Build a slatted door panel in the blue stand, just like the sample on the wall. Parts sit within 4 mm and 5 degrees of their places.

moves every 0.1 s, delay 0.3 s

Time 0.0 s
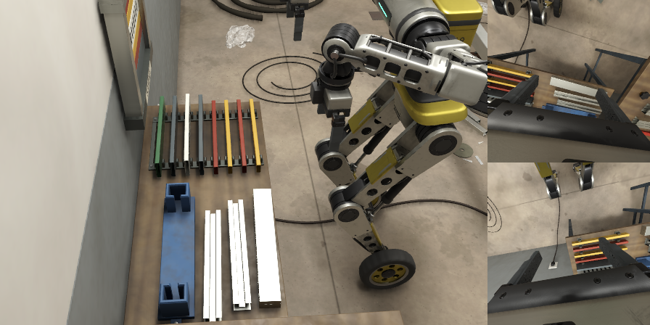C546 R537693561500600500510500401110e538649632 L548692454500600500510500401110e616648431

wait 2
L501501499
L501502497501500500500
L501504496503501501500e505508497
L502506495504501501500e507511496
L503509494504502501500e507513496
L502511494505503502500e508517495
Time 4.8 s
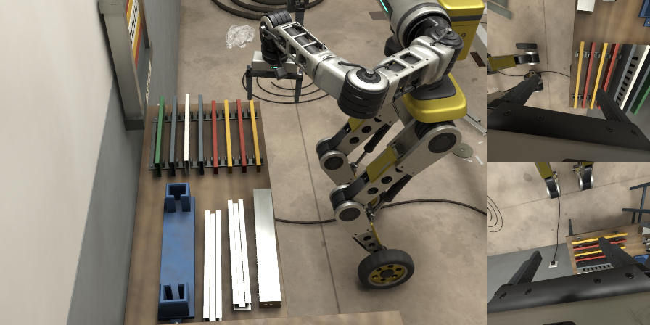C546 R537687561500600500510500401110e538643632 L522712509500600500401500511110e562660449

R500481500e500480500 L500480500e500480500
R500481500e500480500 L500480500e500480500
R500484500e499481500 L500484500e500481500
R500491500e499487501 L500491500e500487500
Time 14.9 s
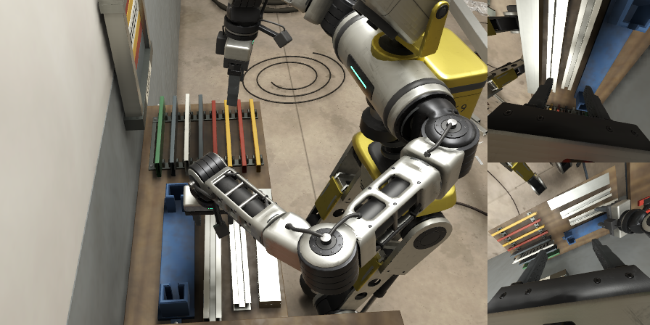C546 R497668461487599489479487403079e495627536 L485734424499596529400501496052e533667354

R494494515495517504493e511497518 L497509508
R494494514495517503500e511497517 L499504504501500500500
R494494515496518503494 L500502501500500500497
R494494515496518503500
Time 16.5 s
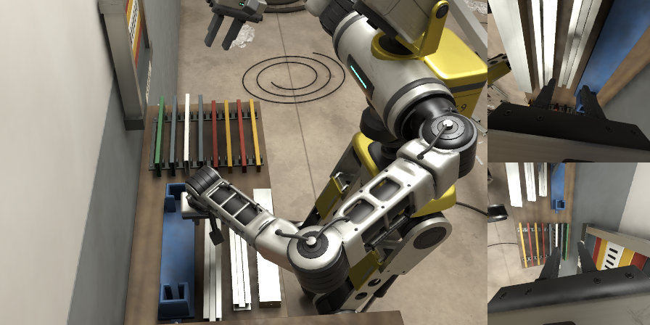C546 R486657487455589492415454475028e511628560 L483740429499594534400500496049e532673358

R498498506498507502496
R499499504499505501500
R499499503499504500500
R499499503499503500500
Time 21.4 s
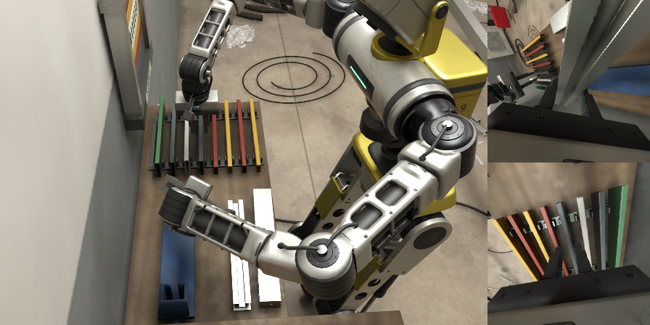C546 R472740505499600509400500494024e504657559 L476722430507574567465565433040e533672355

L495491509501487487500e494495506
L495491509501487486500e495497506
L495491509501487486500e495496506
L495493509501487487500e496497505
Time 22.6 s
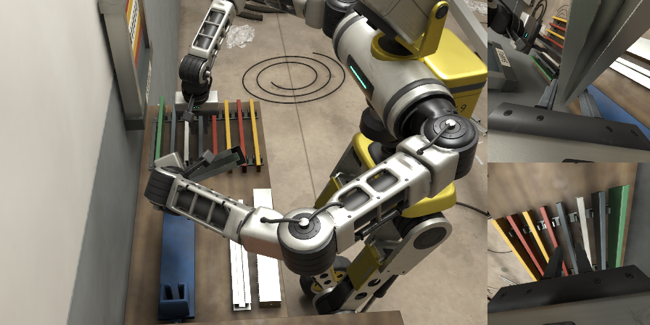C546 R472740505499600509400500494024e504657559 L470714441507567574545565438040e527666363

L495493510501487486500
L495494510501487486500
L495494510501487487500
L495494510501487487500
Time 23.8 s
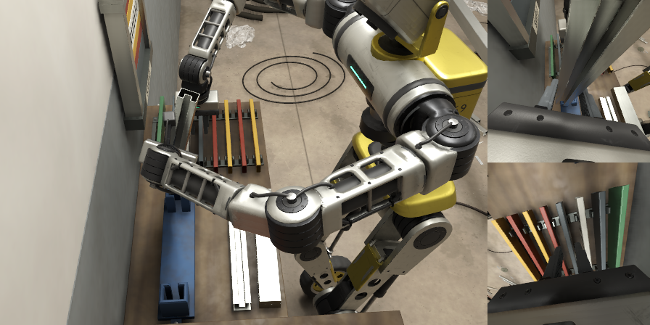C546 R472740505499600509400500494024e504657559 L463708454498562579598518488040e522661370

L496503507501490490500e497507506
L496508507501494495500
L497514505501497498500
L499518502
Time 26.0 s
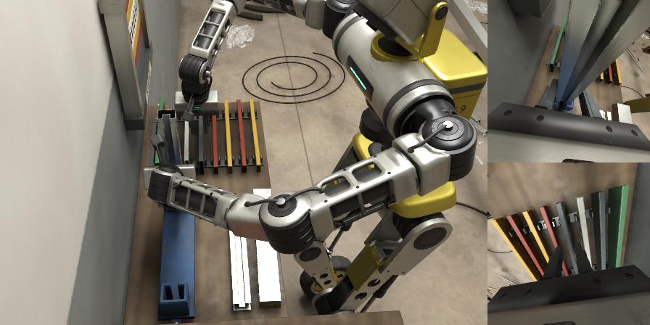C546 R472740505499600509400500494024e504657559 L460730458495561579600500506040e521675378

hold
hold
hold
hold
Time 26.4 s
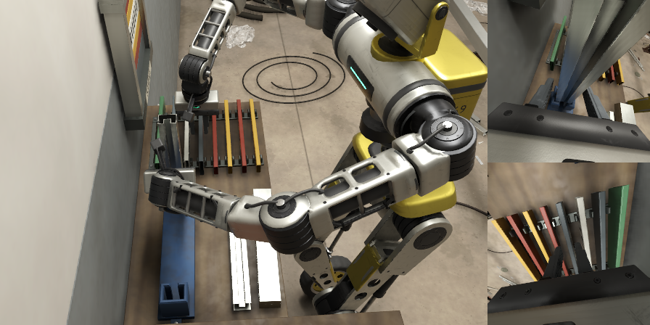C546 R472739505499600509400500494024e504657559 L460731459495561579600500506058e521676378

L501493490
L503486479499500500500e504486481
L509485468498500500500e510484470
L519492463497500500497e514486464
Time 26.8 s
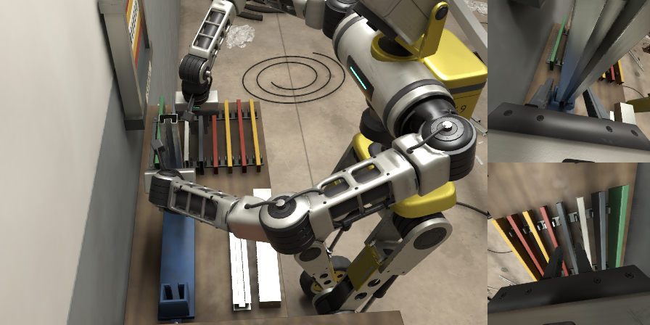C546 R472740505499600509400500494024e504657559 L461730457495561579600500506058e522675377

L529507463495500499500e521489461
L537519465493500499500e521491465
L540524467493501499500
L540524467493501499497
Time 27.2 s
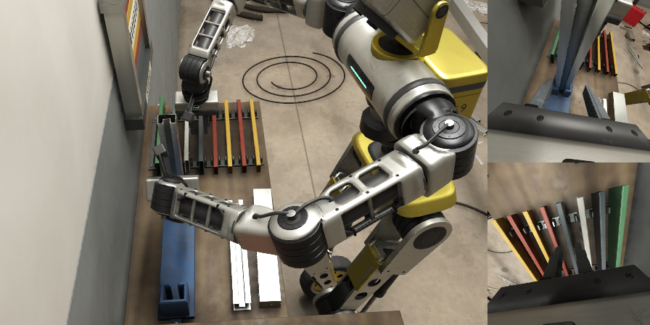C546 R472740505499600509400500494024e504657559 L468727442495565576600500507055e528669362

L540524467493500499500
L538523468493500499500
L533520472493500500500
L527516477494500500500
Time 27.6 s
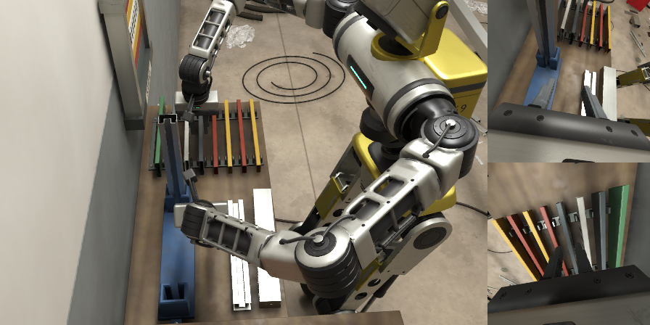C546 R472740505499600509400500494024e504657559 L483736430496572569600500506052e538667349

L519511484
L512507490498501499500e506496495
L506504495
hold
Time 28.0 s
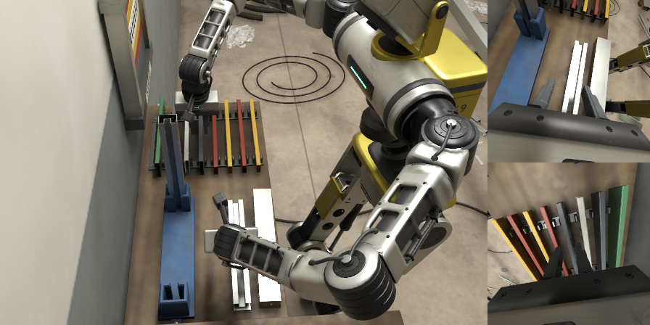C546 R472739505499600509400500494024e504657559 L497745418495578562600501507052e547665342

hold
L500512501
L500523503
L500525506500499500500
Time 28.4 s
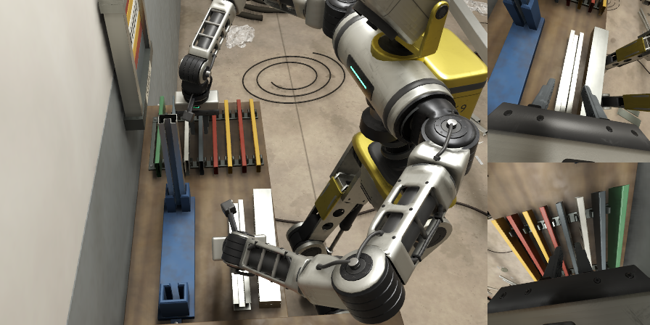C546 R472740505499600509400500494024e504657559 L499746416496579562600500506052e547664342

L499520508
L499518510
L499516511
L500513511
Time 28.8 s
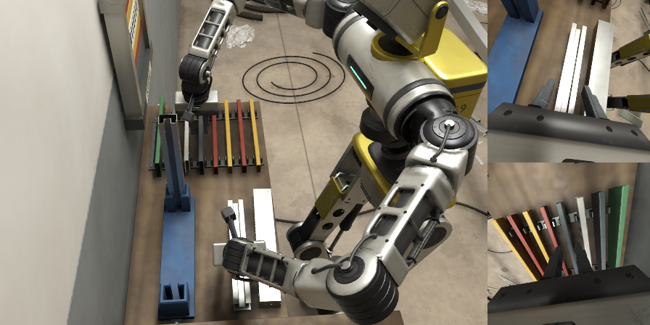C546 R472740505499600509400500494024e504657559 L499754418496579562600500507052e545671345

L500510508
L500506504
hold
hold
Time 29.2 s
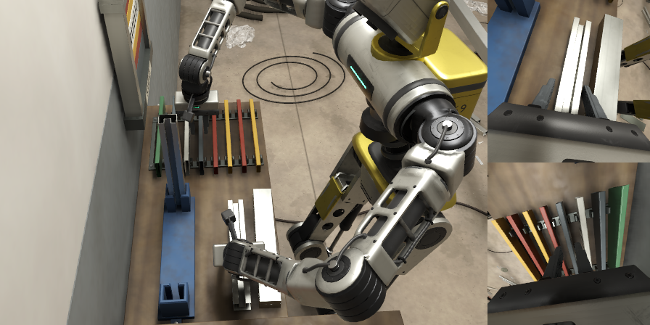C546 R472740505499600509400500494024e504657559 L499760423496579562600500507052e542675348

hold
L500500500500500500460
L500500500500500500460
L499500500500500500461
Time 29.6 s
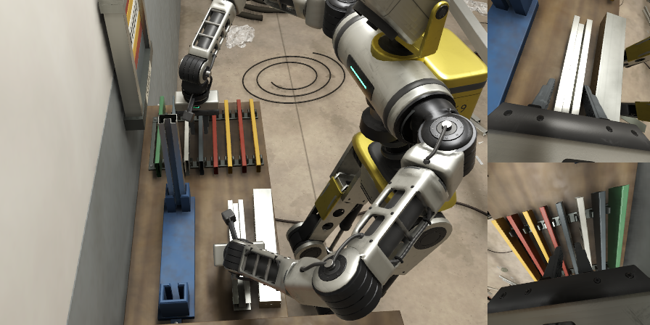C546 R472740505499600509400500494024e504657559 L499761423496579562600500507052e542675348

hold
L500493500
L500482500
L498467499e499474493
L495455496e501468491
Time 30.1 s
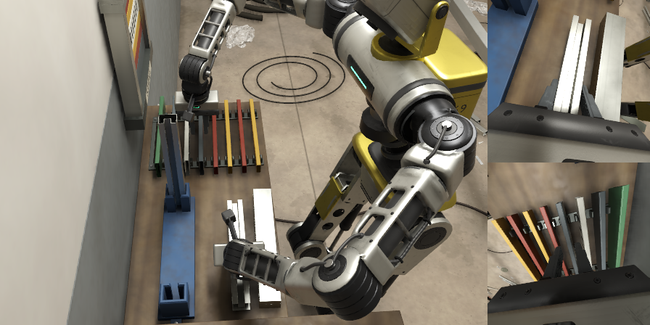C546 R472740505499600509400500494024e504657559 L499761423496579562600500507040e542675348

L493457494497500500500e501469493
L493470493492500499500e496473500
L492481491487501499500e488469507
L491486489484501499500e483466515
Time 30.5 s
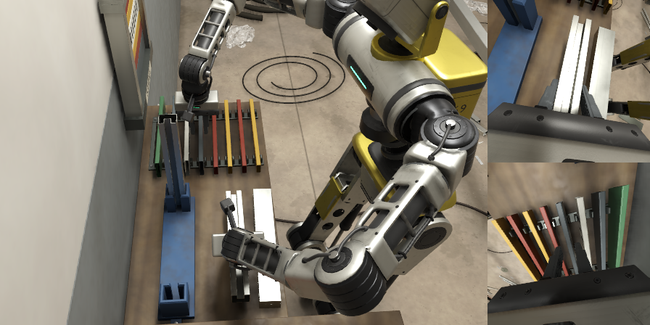C546 R472740505499600509400500494024e504657559 L497745422496580560600500507040e542663345

L490487487482500499500e483467518
L488484485482500499500e487471516
L487483484482500499500e489480515
L486483484481500499500e489485516
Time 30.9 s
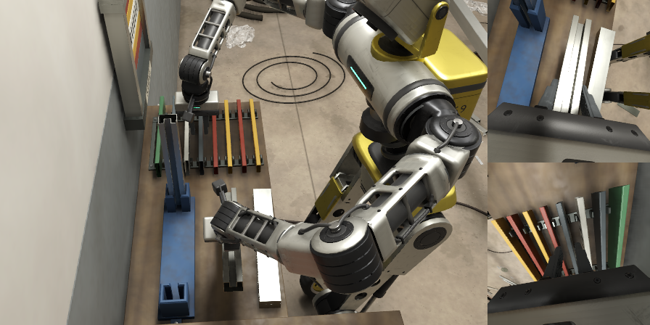C546 R472739505499600509400500494024e504657559 L493738417497592540600500506040e536649350

L485482484481500499500e488482520
L486481484482500499500e488478523
L487482484482500499500e489481523
L486481484482500499500e489484524
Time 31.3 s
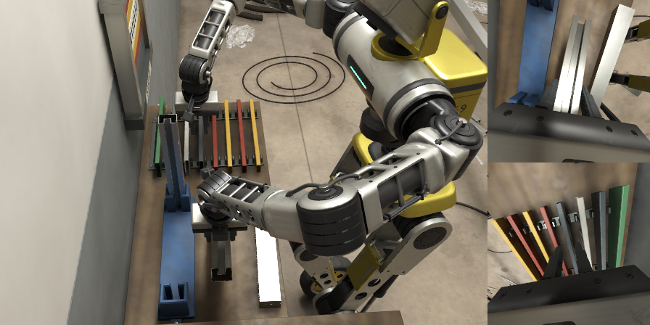C546 R472740505499600509400500494024e504657559 L487731410499599513600500506040e531640358

L486481484481500499500
L486481484481500499500e490494522
L486481484481500499500e491499519
L487481484482500499500e491499520
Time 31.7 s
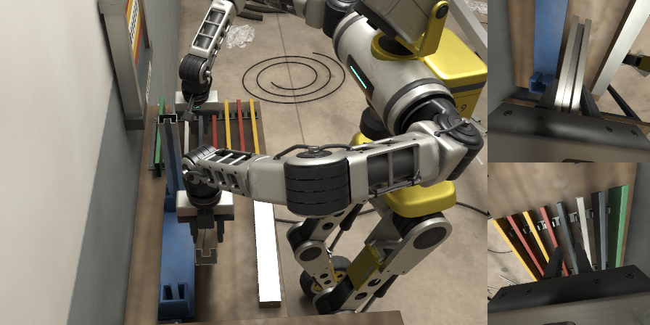C546 R472739505499600509400500494024e504657559 L482724404501599489600500506040e526633368

L486479484482500499500e492500519
L486479484481500499500e492502520
L486479485481500499500
L486479485481500499500e493504520
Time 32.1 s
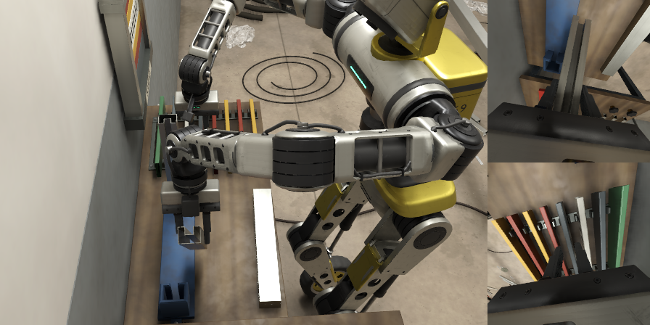C546 R472740505499600509400500494024e504657559 L476716397502592461600500506040e522633377

L487480486482501499500e492508518
L490484487482501498500
L491489489484500499500
L491496491488500500500
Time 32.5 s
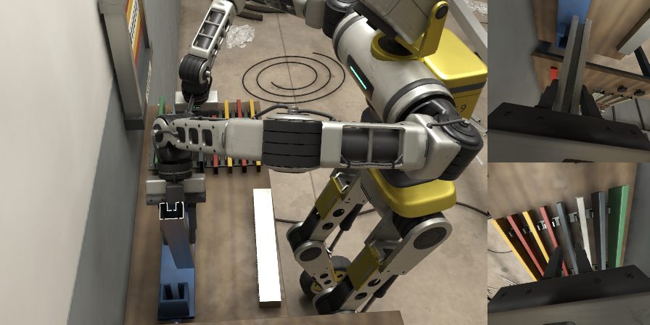C546 R472739505499600509400500494024e504657559 L470707390504577437600500506040e519635385

L492505493493500500500
L496514496497500500500
L499517499
L500513501
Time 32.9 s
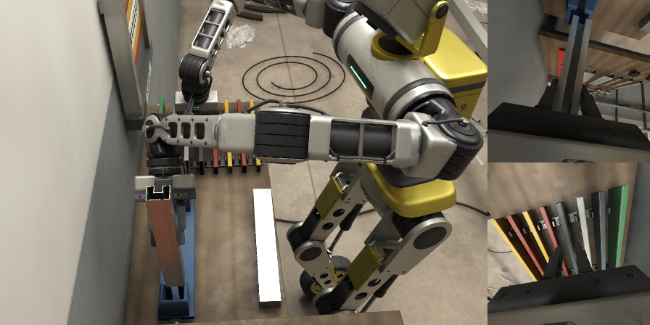C546 R472740505499600509400500494024e504657559 L466704385505563422600500506040e517639392

L500510501
L500509500
L500507500
hold
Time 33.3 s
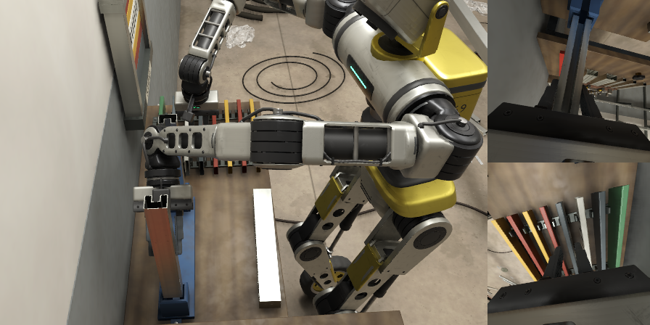C546 R472740505499600509400500494024e504657559 L465711385505562421600500506040e516644393

hold
hold
hold
L500507501
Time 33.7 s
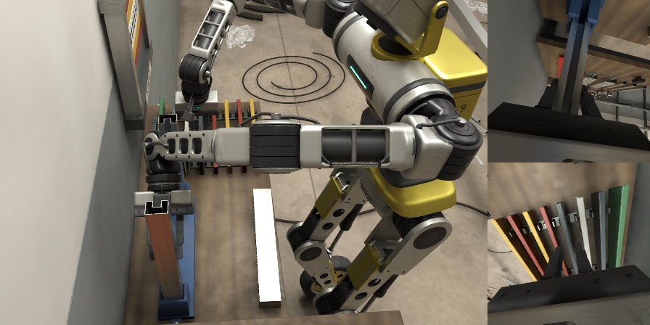C546 R472740505499600509400500494024e504657559 L465713385505562421600500506040e515645393

L500515501e498516499
L500521501e499520498
L500520500e499519499
L500517500e499515501
L500513500e500510502
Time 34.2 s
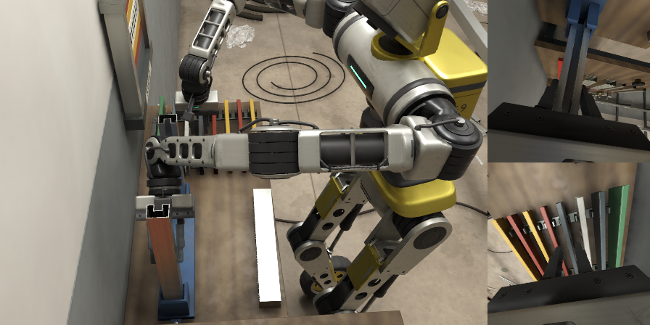C546 R472740505499600509400500494024e504657559 L465719385505562421600500506040e515651393

L500508500e499506503
L500505500500500500518
L500502500
hold
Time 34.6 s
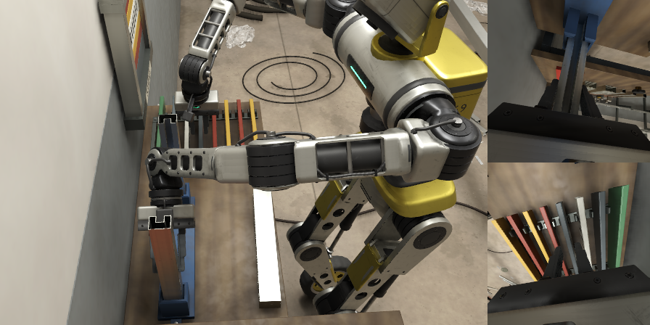C546 R472740505499600509400500494024e504657559 L465725385505562421600500506040e515656394

hold
hold
hold
hold
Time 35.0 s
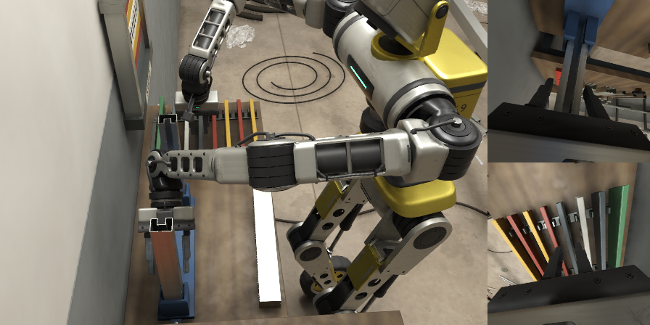C546 R472740505499600509400500494024e504657559 L465726385505562422600500506058e515656394

hold
hold
hold
hold
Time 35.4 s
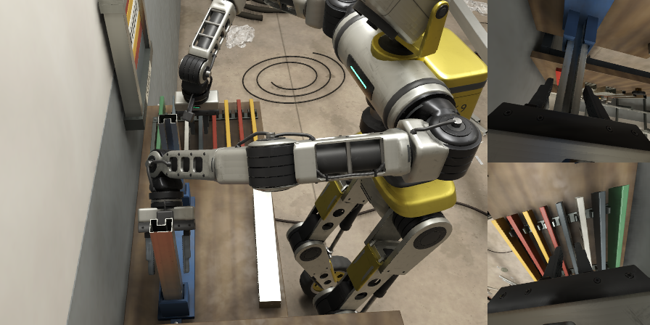C546 R472740505499600509400500494024e504657559 L465726385505562421600500506058e515656394

hold
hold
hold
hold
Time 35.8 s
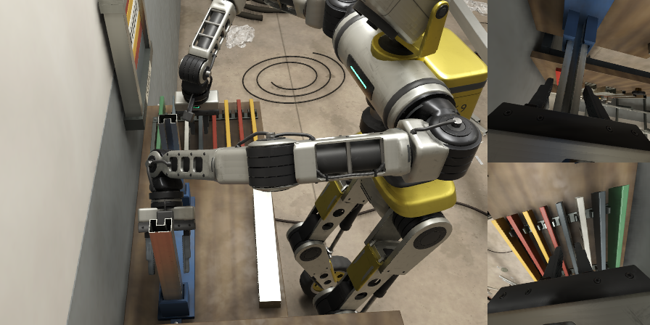C546 R472740505499600509400500494024e504657559 L465726385505562421600500506058e515656394

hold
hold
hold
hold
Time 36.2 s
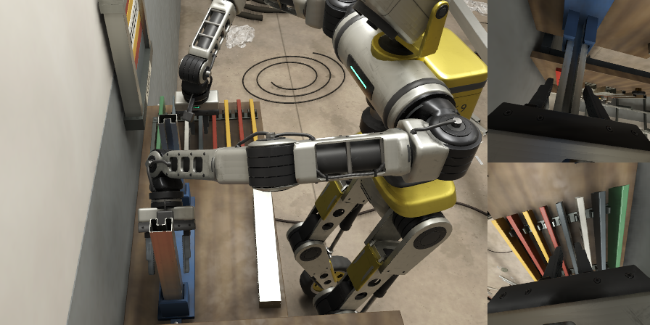C546 R472740505499600509400500494024e504657559 L465726385505562422600500506058e515656394

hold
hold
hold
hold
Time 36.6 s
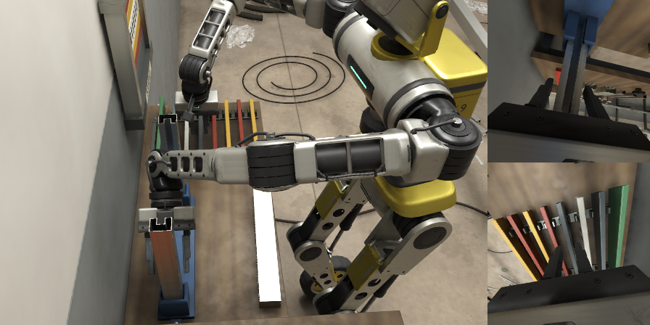C546 R472740505499600509400500494024e504657559 L465726385505562422600500506058e515656394

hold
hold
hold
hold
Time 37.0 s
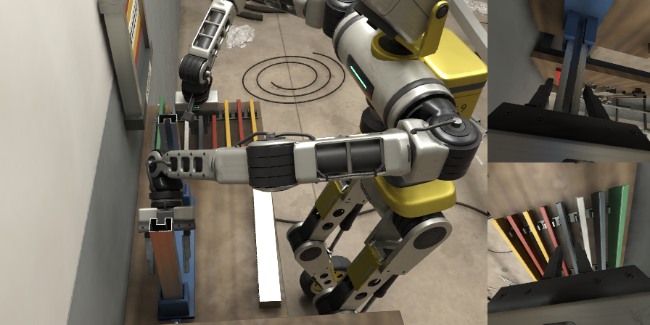C546 R472740505499600509400500494024e504657559 L465726385505562422600500506058e515656394

R500505510 L500492510
R499511521 L500485519
R499517530 L505482526502500500500
R499520532 L514485526506500500500
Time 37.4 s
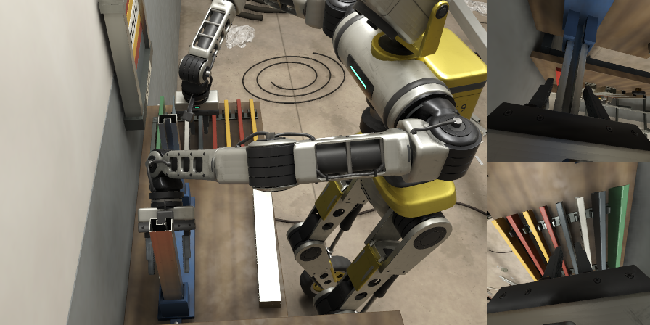C546 R472741508499600509400500494024e505657560 L465724387505562422600500506058e515656394

R499522527 L528493520511500501500e505475477
R499523520 L541503513516500501500e509476461
R500520512 L548508509519500501500e513481453
R500515505 L548509508519499501500
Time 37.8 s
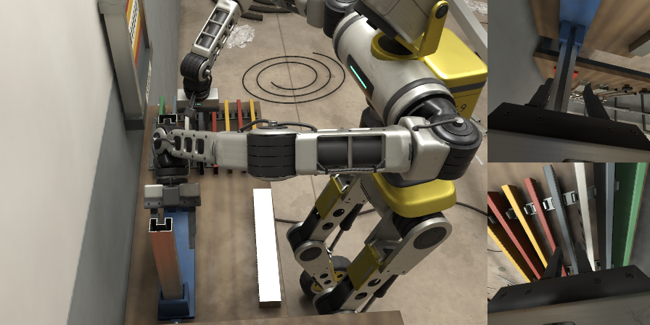C546 R472750520499600509400500494024e510659565 L474719397504571429600500506058e515648392

R499508501 L543511506519499501500
L538514504519500500500
L533515502520500500500
L530515501519500500503
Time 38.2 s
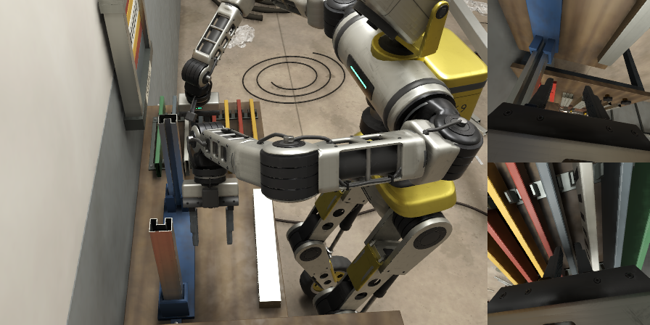C546 R472755522499600509400500494024e510661565 L491722400502586449600501506058e521642373

L527516500519501500500
L526516499519501501500e530509463
R500500500 L527516498519501501500e533509465
L526514498518501500500
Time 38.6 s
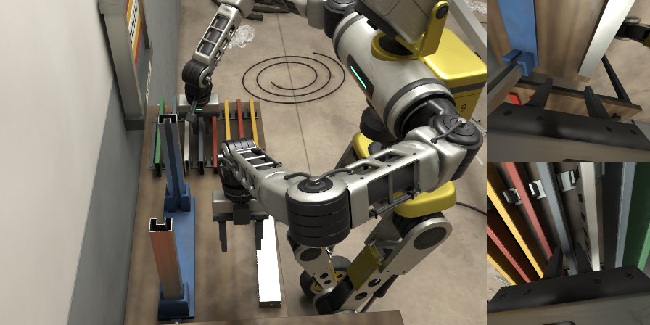C546 R472755522499600509400500494024e510661565 L504729401501597475600500505061e532646355

L523513498516500500500
L520512499513500500500
L514508499510501501500
L509505499507501500500
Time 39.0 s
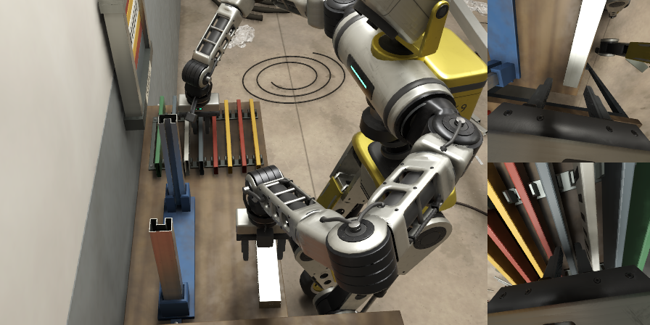C546 R472755522499600509400500494024e510661565 L515735400500600501600500504061e546651341

L505502500503500500500
hold
L500500500
hold
